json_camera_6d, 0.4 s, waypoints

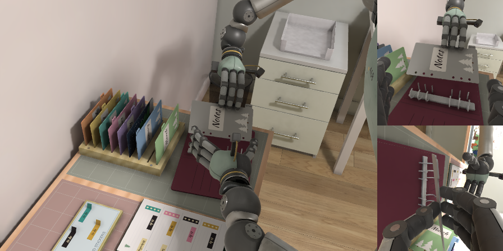R 111 -58 1095, -10 90 -44, 12 -42 -90, 0, tips 0 -7 144, 23 7 146, 0 7 146, -23 7 146. L 86 38 966, -6 -51 86, 99 8 12, 126, tips 0 76 145, 23 -74 147, 0 -74 147, -23 -74 147. Base. Camera 747, 6 -77 -63
{"right": {"position": [0.111, -0.058, 1.095], "rotation": [0.988, 0.141, 0.067, 0.122, -0.423, -0.898], "gripper": 0.000, "thumb": [0.000, -0.007, 0.144], "index": [0.023, 0.007, 0.146], "middle": [0.000, 0.007, 0.146], "ring": [-0.023, 0.007, 0.146]}, "left": {"position": [0.086, 0.038, 0.966], "rotation": [0.127, -0.857, -0.499, 0.990, 0.079, 0.116], "gripper": 0.126, "thumb": [0.000, 0.076, 0.145], "index": [0.023, -0.074, 0.147], "middle": [0.000, -0.074, 0.147], "ring": [-0.023, -0.074, 0.147]}, "base": [0.000, 0.000, 0.000]}

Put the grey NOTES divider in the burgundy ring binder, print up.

{"right": {"position": [0.116, -0.047, 1.106], "rotation": [0.980, 0.169, -0.106, 0.003, -0.540, -0.841], "gripper": 0.000, "thumb": [0.000, 0.005, 0.137], "index": [0.023, -0.001, 0.143], "middle": [0.000, 0.000, 0.143], "ring": [-0.023, -0.001, 0.143]}, "left": {"position": [0.086, 0.038, 0.966], "rotation": [0.127, -0.857, -0.500, 0.990, 0.079, 0.116], "gripper": 0.126, "thumb": [0.000, 0.076, 0.145], "index": [0.023, -0.074, 0.147], "middle": [0.000, -0.074, 0.147], "ring": [-0.023, -0.074, 0.147]}, "base": [0.000, 0.000, 0.000]}
